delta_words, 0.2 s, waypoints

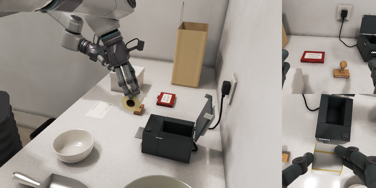R -9 285 571, 42 90 -14, -12 -11 -99, 39, tips 0 -33 145, 12 17 144, -12 29 147. L -75 292 822, 91 31 -26, -28 0 -96, 126, tips 0 75 146, 12 -74 147, -12 -74 147. Camera 474, 2 47 88, 100 -4 0

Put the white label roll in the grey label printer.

R right 50 near 21 tipright 1 close 16t500510498i500499500m500486497 L right 0 close 1t500500500
